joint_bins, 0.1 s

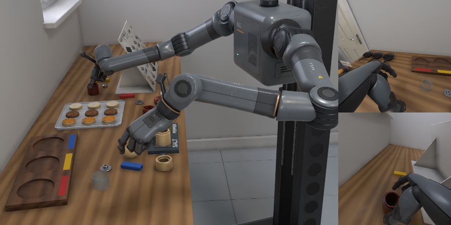R joints 34 50 -27 56 17 -78 130, 636 -622 902, 42 -13 -90, -41 -91 -6, 44, tips 17 5 124, 27 88 125, 6 44 75, -13 40 67. L joints 12 71 -10 116 56 -61 69, 598 337 1045, 15 -43 -89, -91 -41 5, 44, tips 17 -5 123, 27 -88 125, 6 -44 75, -13 -40 67. Torso joints 694. Base. Camera 751 1387 1610, -21 -89 -41, -97 25 -6

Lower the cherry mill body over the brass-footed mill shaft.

128 127 127 126 127 130 129 117 128 128 128 128 128 128 128 128 128 128 128 128 128 128 128 128 128 128 128 118 128 128 128 128 128 128 128 128 128 128 128 128 128 128 128 128
